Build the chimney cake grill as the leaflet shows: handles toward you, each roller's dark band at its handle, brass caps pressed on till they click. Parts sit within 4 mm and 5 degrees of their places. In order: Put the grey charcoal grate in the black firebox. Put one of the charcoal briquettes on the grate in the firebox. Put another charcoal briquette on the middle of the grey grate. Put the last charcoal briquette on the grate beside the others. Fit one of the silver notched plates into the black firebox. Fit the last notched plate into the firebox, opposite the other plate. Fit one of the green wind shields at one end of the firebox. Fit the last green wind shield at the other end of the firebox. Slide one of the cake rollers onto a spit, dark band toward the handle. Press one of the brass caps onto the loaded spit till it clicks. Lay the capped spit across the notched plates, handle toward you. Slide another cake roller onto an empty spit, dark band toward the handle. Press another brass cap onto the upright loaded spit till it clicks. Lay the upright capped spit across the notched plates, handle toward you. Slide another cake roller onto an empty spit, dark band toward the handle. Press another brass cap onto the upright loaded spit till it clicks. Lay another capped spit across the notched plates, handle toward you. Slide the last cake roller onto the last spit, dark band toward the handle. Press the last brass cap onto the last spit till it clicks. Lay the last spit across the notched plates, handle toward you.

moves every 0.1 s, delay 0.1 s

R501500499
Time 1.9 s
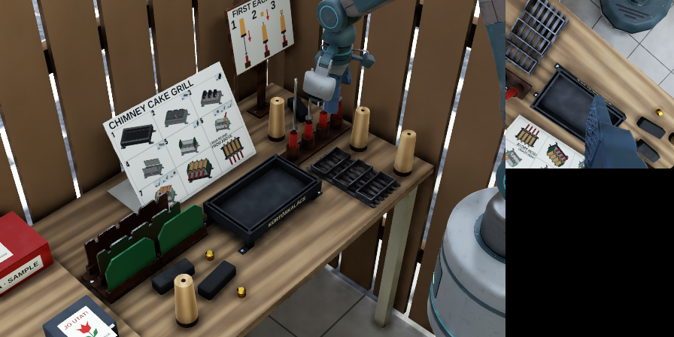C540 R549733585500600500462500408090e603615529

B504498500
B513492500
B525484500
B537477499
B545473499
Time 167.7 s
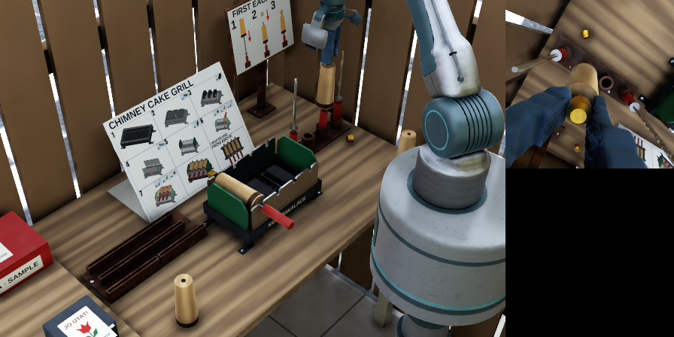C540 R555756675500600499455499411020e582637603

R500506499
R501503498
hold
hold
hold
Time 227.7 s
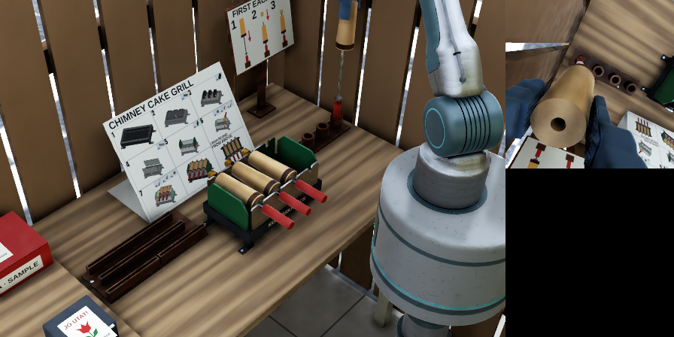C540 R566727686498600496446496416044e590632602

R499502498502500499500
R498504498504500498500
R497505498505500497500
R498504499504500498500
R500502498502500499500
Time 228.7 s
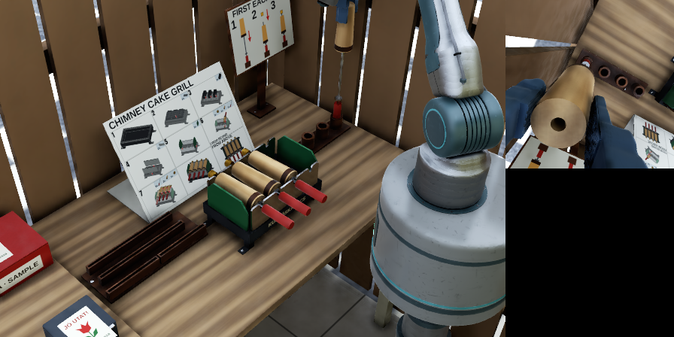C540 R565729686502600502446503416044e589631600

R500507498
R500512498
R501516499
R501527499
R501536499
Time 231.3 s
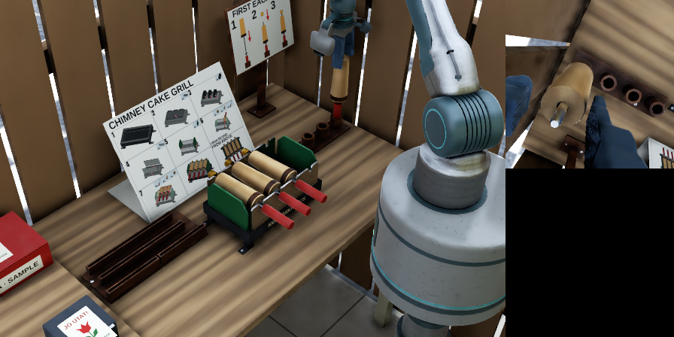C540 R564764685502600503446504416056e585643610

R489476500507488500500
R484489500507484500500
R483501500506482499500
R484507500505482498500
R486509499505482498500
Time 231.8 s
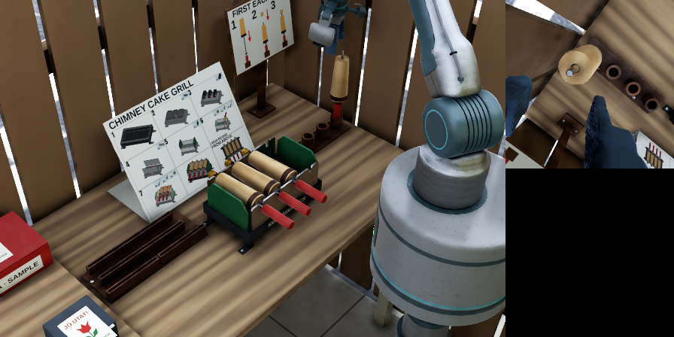C540 R558754686501599513467513406056e583637604

R487510500505482498500
R487511500505482498500
R488512500505483498500
R488512501505483498500
R488512501506482498500
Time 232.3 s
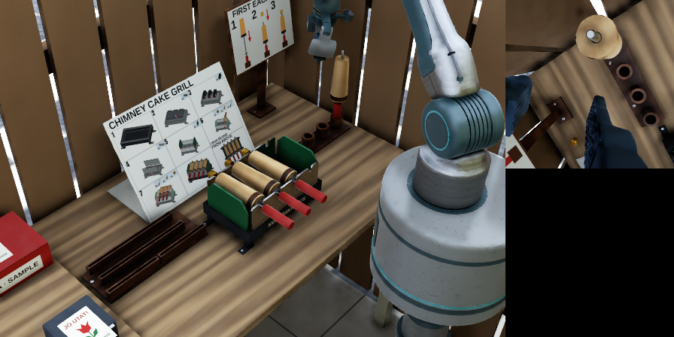C540 R550760687499598522500522402056e579638604

R488513501506482498500
R488513501505483498500
R488513502505483497500
R489513502506482497500
R489514502506482497500
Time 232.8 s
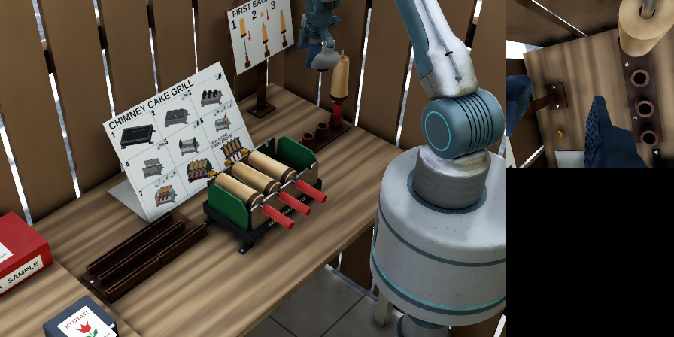C540 R544767689495595530532530410056e576641605

R489514502506483498500
R488513502505483498500
R489513502506482497500
R489514502506482497500
R488514501506483497500
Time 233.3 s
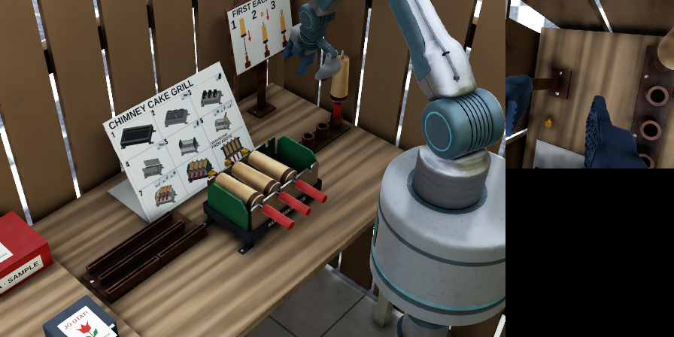C540 R537775691488592538564536432056e572647608

R488514501506483497500
R488514501507483497500
R488513501507483497500
R488513501507483497500
R488513502507483497500
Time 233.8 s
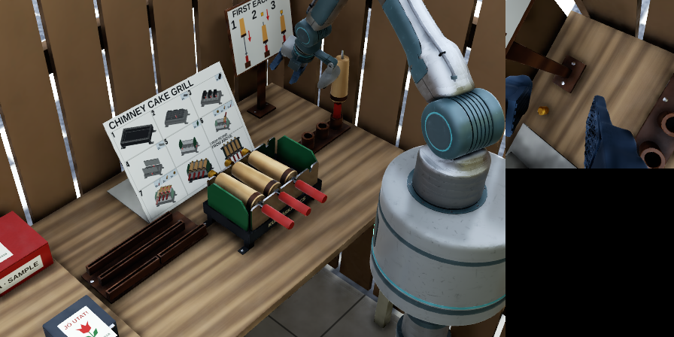C540 R530782692482589543582537457056e569651610

R488514501507484497500
R487513501508483498500
R487513500508483498500
R487513500508483498500
R486513501508484497500
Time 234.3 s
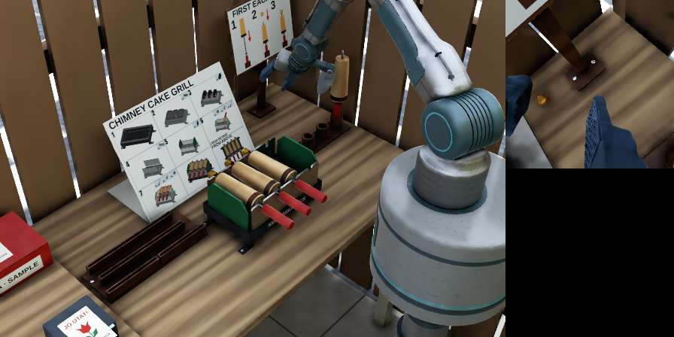C540 R523789693471583547593536494056e566659614

R487513501509484497500
R487513501509484498500
R487513501510484498500
R487514501510484498500
R486513501510484498500
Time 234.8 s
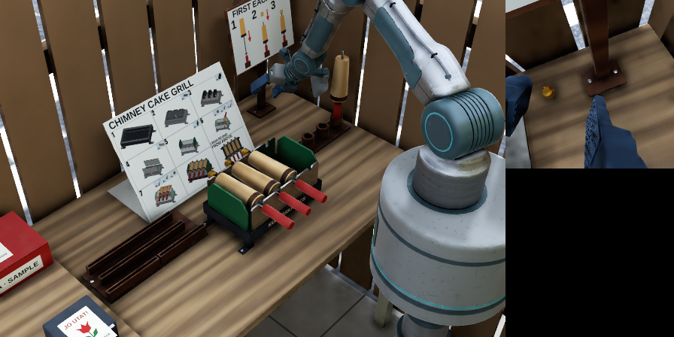C540 R516796694462578550592530524056e565666616

R487513501510485498500
R487514500511485498500
R486513501512485499500
R486513501512486499500
R487513502512486499500
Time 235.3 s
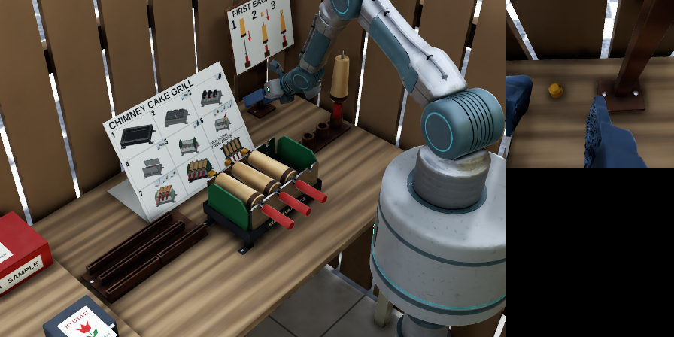C540 R508803695450570552582518554056e563676619

R485515503512486499500
R483517505513487499500
R481519505511489500500
R483519507507494501500
R488514507504497501500
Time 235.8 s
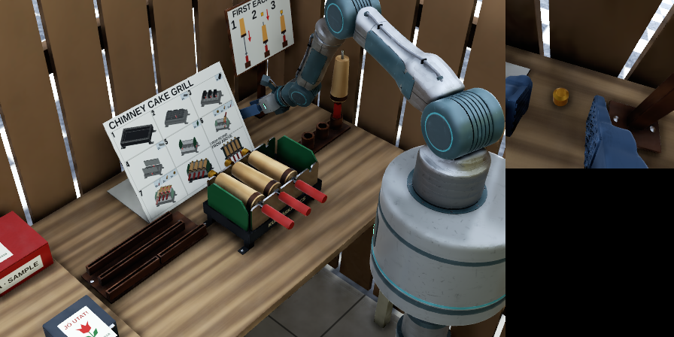C540 R500812698439560552566502575056e561691622

R495506503
hold
hold
hold
hold
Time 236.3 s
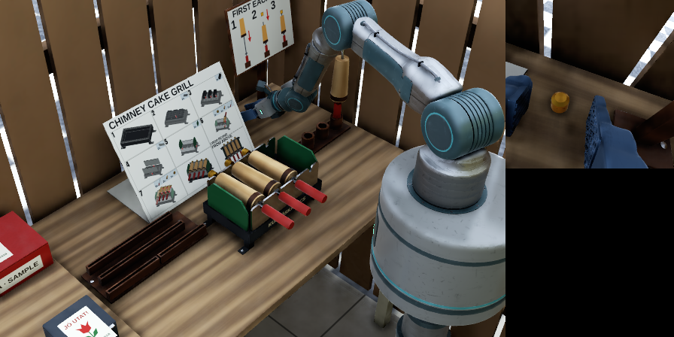C540 R496816700437558553564500577056e560698622

hold
R500500498
hold
R500500498
hold
hold
R500500499500500500482
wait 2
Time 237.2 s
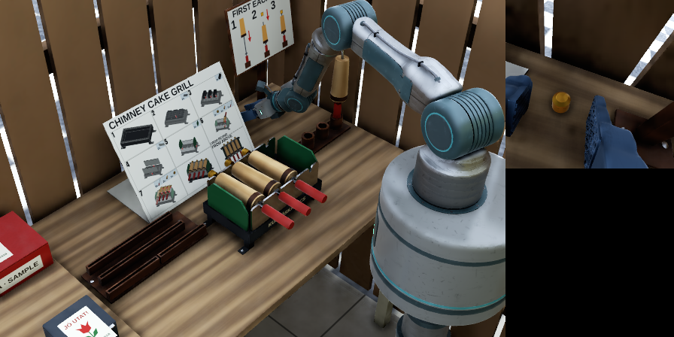C540 R496816700438558553564500577056e560697622

hold
hold
hold
R496503498
R488508498
R483513499
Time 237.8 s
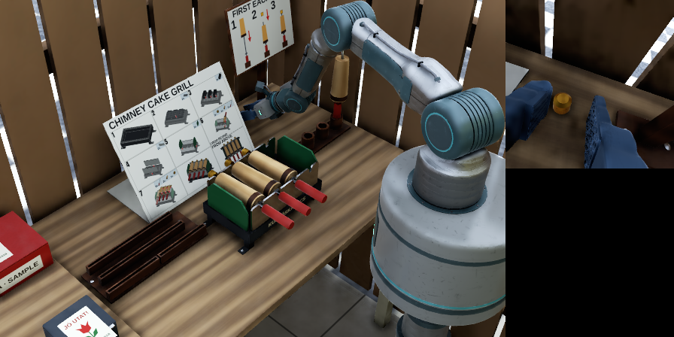C540 R495817700438558553564500577038e560698622

R482514503
R486513503
R490509501
R494504499
hold
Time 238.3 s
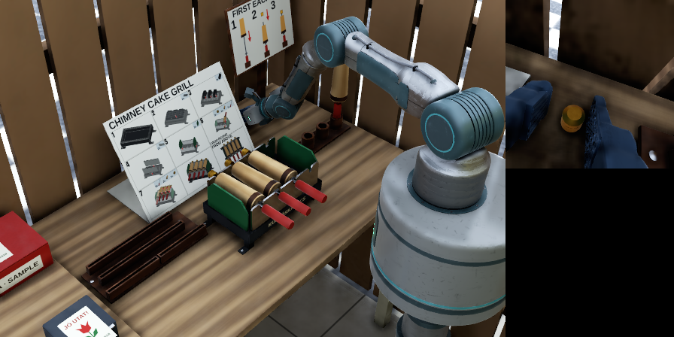C540 R487823701438558553564500577038e556708620

R500500499
hold
hold
R500499499500500501462
hold
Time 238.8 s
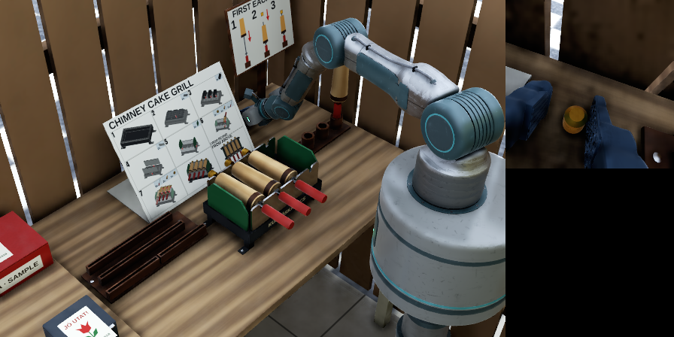C540 R487823701437558553564500577038e556709620

hold
hold
hold
hold
R502497498
R504491496
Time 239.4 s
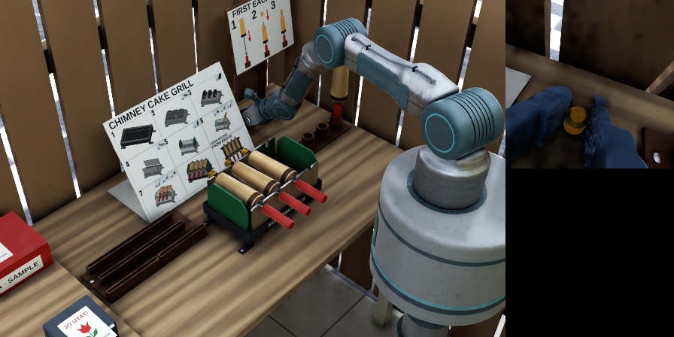C540 R487823701437557552564501577020e556709620

R508486493
R513485489
R519481486498502499500
R525476485493504497500
R526473487489507495500
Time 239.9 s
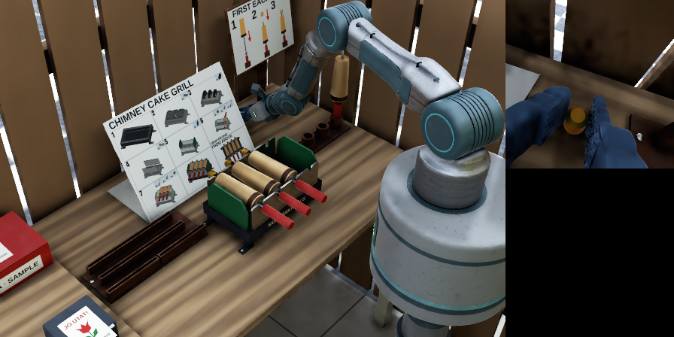C540 R493815696439559553566501575020e557697620

R524475492486510495500
R521476497486513495500
R520476500487514495500
R519475501489515495500
R519475503490515495500
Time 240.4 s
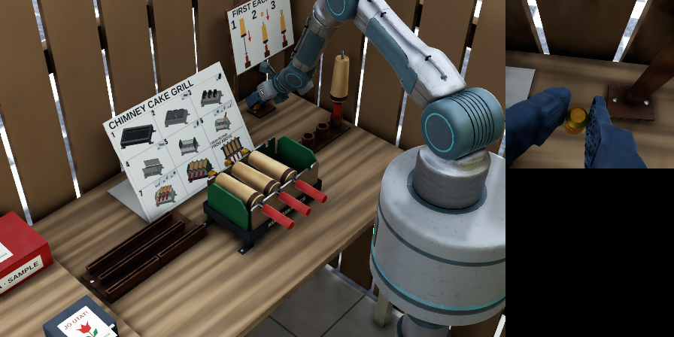C540 R505801693454575548580512558020e560675617

R519474504491516495500
R520474505493517495500
R519475504494518495500
R519475503495518495500
R519475503496518495500
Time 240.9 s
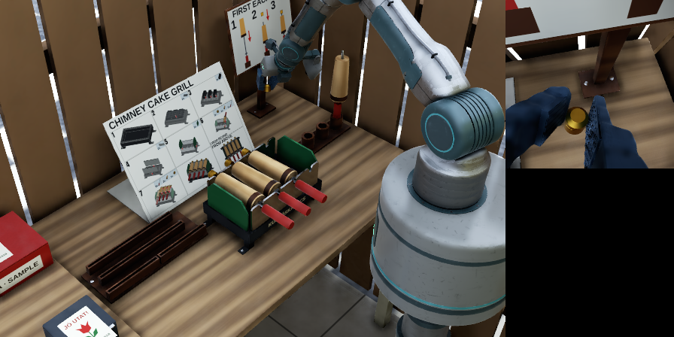C540 R515788696476585547595511529020e562662612

R520475502497518495500
R520477500498518495500
R521478498499518495500
R521478497500518495500
R521479496500518495500
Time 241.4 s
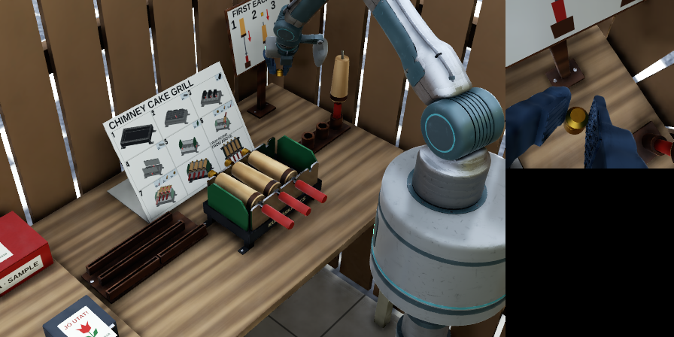C540 R526775696499588548600503496020e562654608

R522480496500518494500
R523481495501519494500
R522481495503518494500
R522483494504518494500
R522484494504518495500
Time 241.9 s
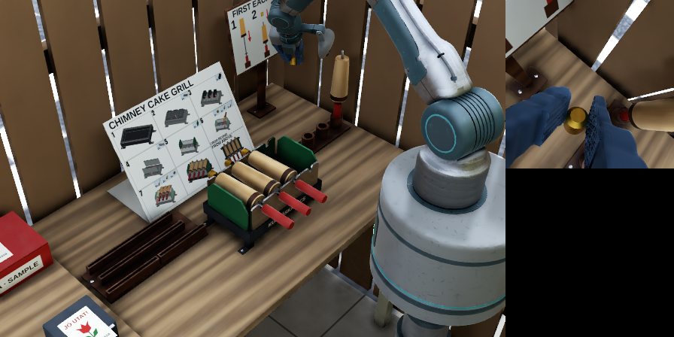C540 R537765694523586546593494464020e562649604

R523484495504517495500
R523484495505517494500
R523484495506517494500
R522485495507517494500
R522485496507516494500
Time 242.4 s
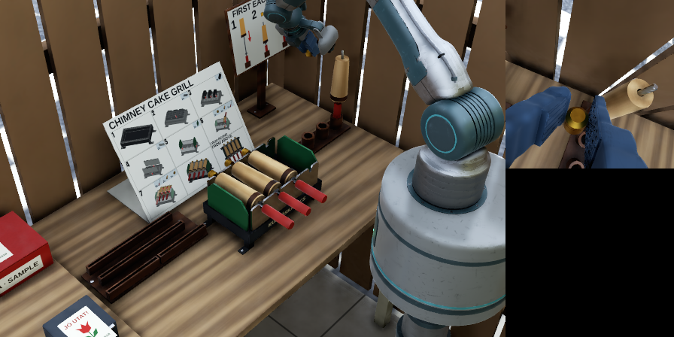C540 R549756692546578542576491435020e561648602

R522486496507516493500
R522486496508516493500
R522486496509516494500
R522485496509515494500
R524485496508515494500
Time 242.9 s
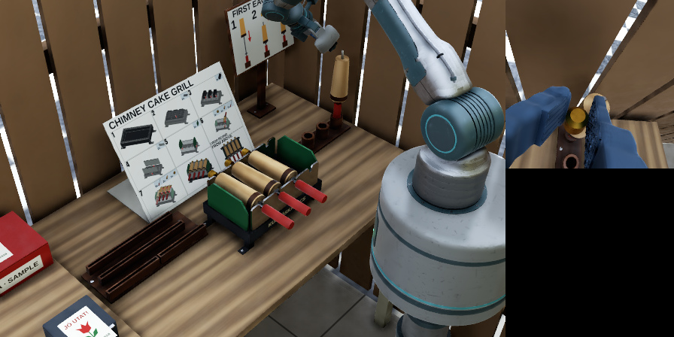C540 R562747690567565535550495414020e561650604

R528483496508514494500
R526486497506511496500
R518493497503506498500
R509499497
R503501498
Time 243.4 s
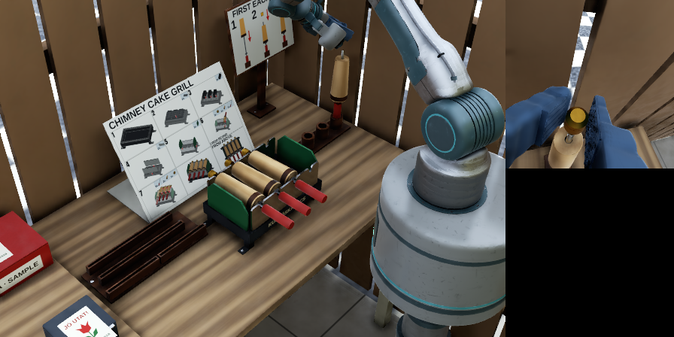C540 R572742689576558529535500406020e563649605

hold
hold
R501508498
R501516498
R501520499
R500517499
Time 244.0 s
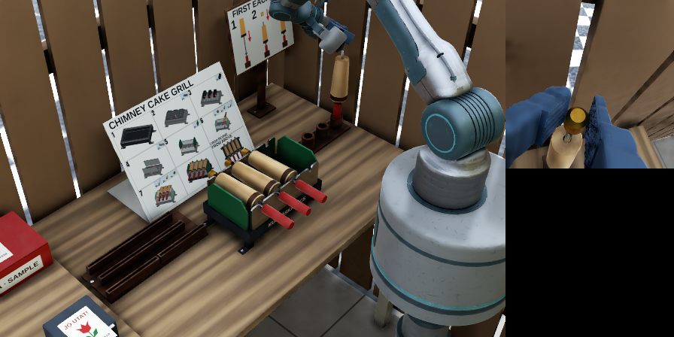C540 R572746689576558529535500406020e563651606

R500513498
R500510498
hold
R501502499
hold
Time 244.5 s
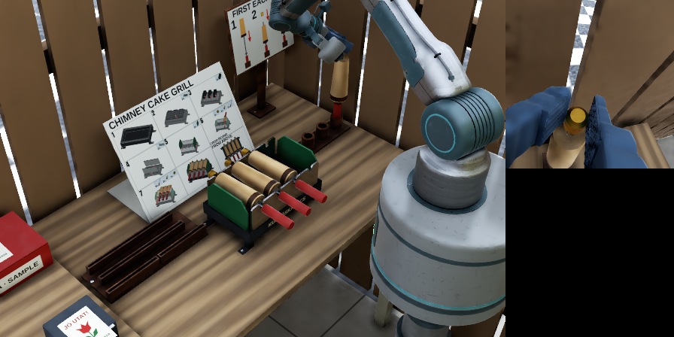C540 R572752689576558529535500407020e561655608

hold
R501504499
R502508499
R503510499
R503509499500500500500
hold
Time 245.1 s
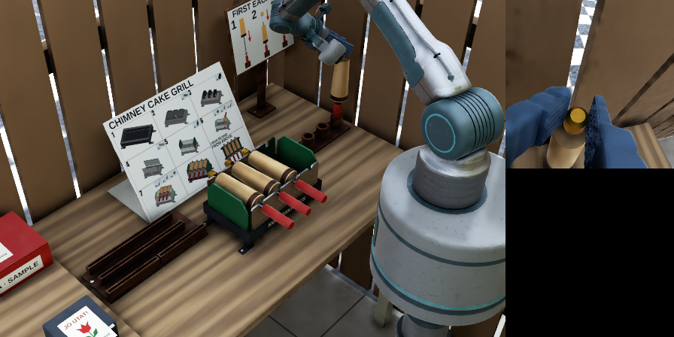C540 R573754689576558529536501407020e561656608

hold
R501506499
R500503498
R500500498
R500497497
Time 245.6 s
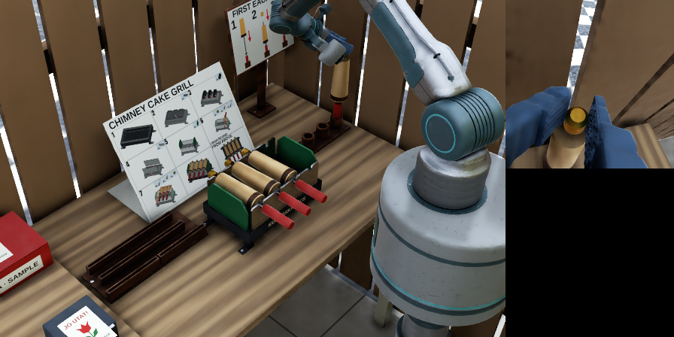C540 R572754689577557529536500407020e561656608

R500494498
R500491498
R500493498
hold
R500499499
